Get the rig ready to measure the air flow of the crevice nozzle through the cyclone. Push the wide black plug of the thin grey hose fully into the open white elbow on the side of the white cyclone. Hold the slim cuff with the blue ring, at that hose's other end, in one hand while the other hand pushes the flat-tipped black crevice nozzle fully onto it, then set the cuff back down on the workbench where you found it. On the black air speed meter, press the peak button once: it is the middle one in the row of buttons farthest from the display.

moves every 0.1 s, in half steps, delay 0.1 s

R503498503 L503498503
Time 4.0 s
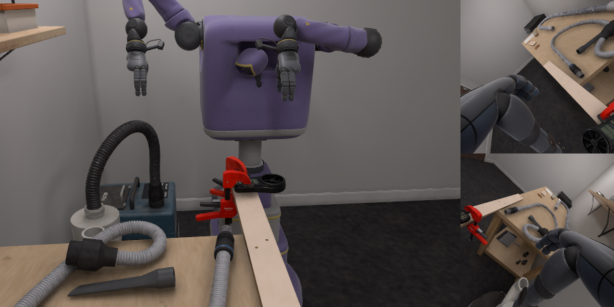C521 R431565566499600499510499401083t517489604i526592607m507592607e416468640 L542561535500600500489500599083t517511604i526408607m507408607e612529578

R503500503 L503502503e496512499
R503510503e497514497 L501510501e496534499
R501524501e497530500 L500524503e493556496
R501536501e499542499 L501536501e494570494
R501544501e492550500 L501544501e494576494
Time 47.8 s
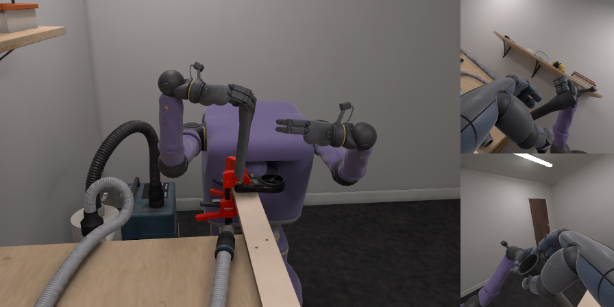C521 R513562507580550533552468421035t517516606i526566606m507566606e458618536 L541576501416507554554524580050t516492605i526427606m507427606e599630549

R540468532507490484500e504498499 L495486507510508518500e494508499
R532474526505492488500e507500499 L494488505507506515500e501504502
R524478519504494489500e506500501 L498492504507504512500e498504501
R514486514502496493500e503502500 L499494506e497502500
Re500504500
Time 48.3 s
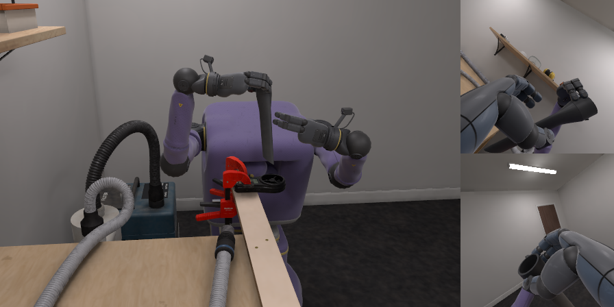C521 R523553515583535543554465424035t516516606i526566606m507566606e460617536 L539572501421489560556526579050t516492605i526427606m507427606e597632550

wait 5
L501496504
hold
hold
hold
L488494517499500498500t501494500i500503500m500502500
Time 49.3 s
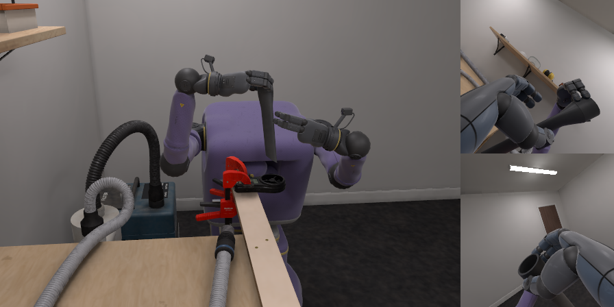C521 R524553515583534543554465424035t516516606i526566606m507566606e459617536 L539572501421488560556526579050t516492605i526427606m507427606e597633550

L474492532497498497500t502480498i500513498m500507499
L468492534t501492500i500505500m500503500
L472494529499500498500t501478496i500516497m500509499e501508502
L476494525t499508501i500499501m500499501e507502499
L481494521t499509501e506500501
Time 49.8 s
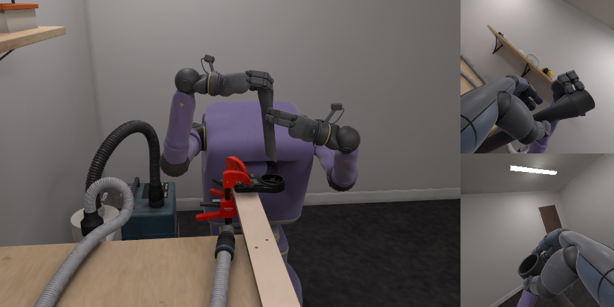C521 R524553516583534543554465424035t516516606i526566606m507566606e459617536 L533571507420490560556526579029t518479605i526434606m507434606e597635550

L489496512
Li500497500m500497500
hold
hold
Lt500494500i500505500m500505500
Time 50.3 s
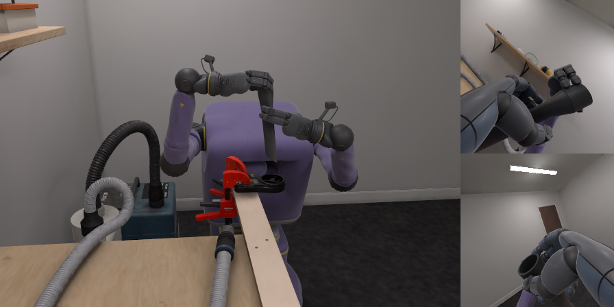C521 R524553515583534543554465424035t516516606i526566606m507566606e459617536 L530570509420490560556526579040t516487605i526432606m507432606e598635550

Li500505500m500505500
Li500505500m500505500
Lt500496500i500505500m500505500
Lt500496500i500505500m500505500
Li500505500m500505500
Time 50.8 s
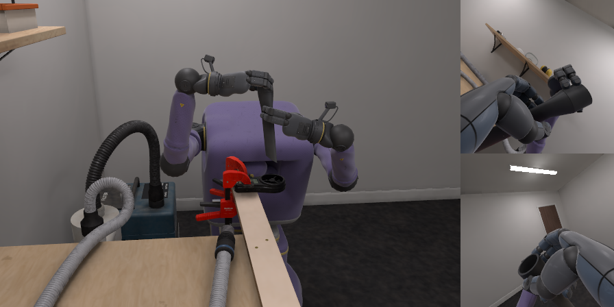C521 R524553515583534543554465424035t516516606i526566606m507566606e459617536 L530570510420490560556526579027t517481606i526439606m507439606e598635550

Lt500496500i500505500m500505500
Lt500496500i500505500m500505500
Lt500496500i500505500m500505500
Lt500496500i500499500m500505500
Lt500496500m500505500
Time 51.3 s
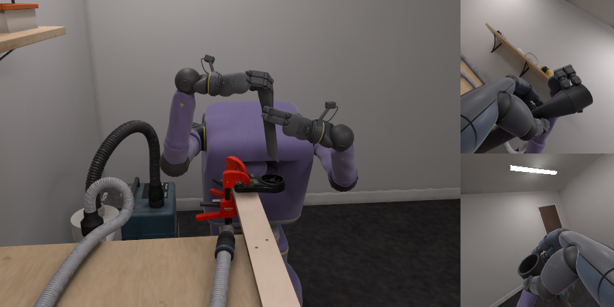C521 R524553516583534543554465424035t516516606i526566606m507566606e459617536 L530570509420490560556526579015t517476606i526445607m507445607e598635550

Lt500495500m500505500
Rt505542481 Lt500501500
hold
Lm500506500
hold
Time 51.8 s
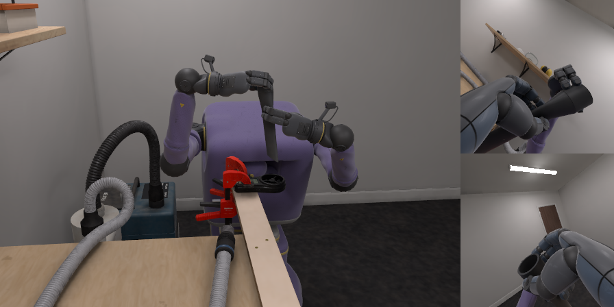C521 R524553516583534543554465424035t517515606i526566606m507566606e459617536 L530570509420490560556526579015t517475606i526445607m507445607e598635550

Lm500504500
Lt502483495i500511495m500507497
Lt504468486i500522489m500513495
L501498504t506459476i500529482m500517492
hold
Lm500517492
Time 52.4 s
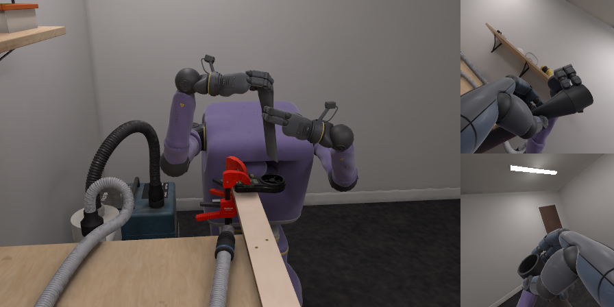C521 R524553516583534543554465424035t517515606i526566606m507566607e459617536 L530570510420490560556525579009t517471605i526447606m507447606e598635550

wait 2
Rt502523494i500483495m500490498
Rt500501500i500501500m500501500
Rt500498500i500502500m500502500
Rt500496500i500504500m500504500
Rt500489499i500510500m500510500
Rt500482499i500516500m500516500
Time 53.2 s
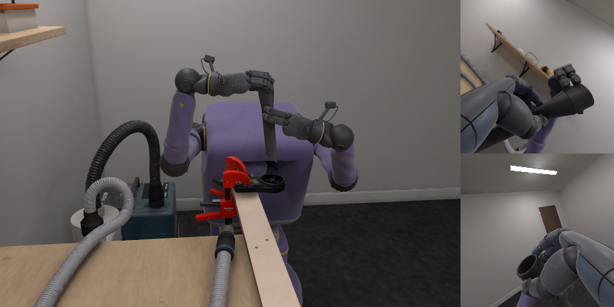C521 R524553515583534543554465424042t517511606i526569607m507569607e459617536 L530570510420490560556525579009t516471605i526447606m507447606e598635550

Rt500487500i500510500m500510500
Rt500495500
Rt500501500
Rt500503500
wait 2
R489492496
R466484484
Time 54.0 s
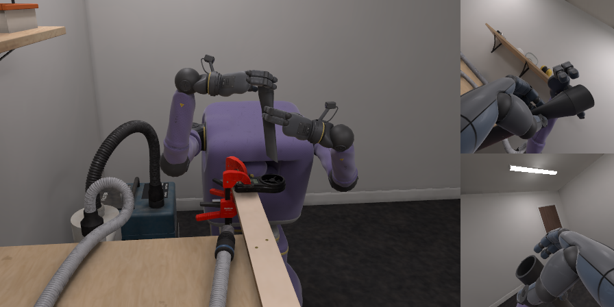C521 R523553515583534543554465424065t517500605i526580607m507580607e459617536 L530570510420490560556526579009t516471605i526447606m507447606e598636550

R449488470494500502500 L504502502506498498500
R447506458486500509500 L511510501517498496500
R457526455479498515500 L520518499526496494500
R473540458473498517500 L524524498530496493500e549512509
R482548460471498519500 L527526498533496493500e556508511
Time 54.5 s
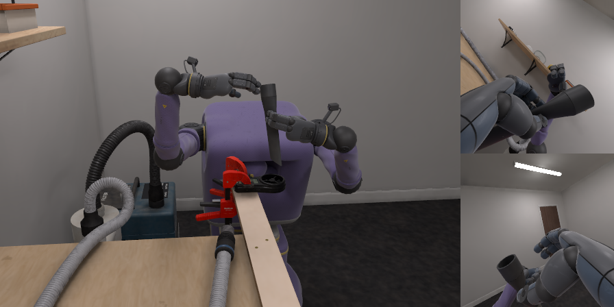C521 R511556505580546539558460429065t517500605i526580607m507580607e455612537 L533573509419485556555512583009t516471605i526447606m507447606e602638551

R485552460471498519500 L527524498533496493500e547510510
R486552462470498520500 L524524498533496493500
R485552463470498520500 L526524497535496492500
R483550464471500519500 L526522500534496490500
R484552462471500519500 L526524500532496492500
